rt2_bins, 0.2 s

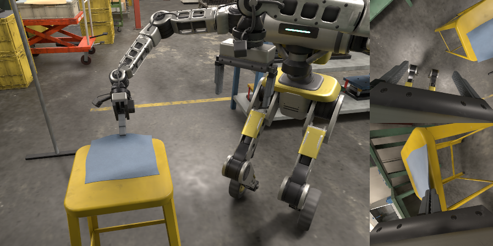R 525 -382 672, 58 59 -56, -39 -40 -83, 2. L 465 -16 885, 0 0 -100, 0 -100 0, 110. Camera 1035 210 1168, -71 -48 -52, -57 82 0

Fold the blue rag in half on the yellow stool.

0 130 130 135 109 148 127 255 128 128 128 128 128 128 0
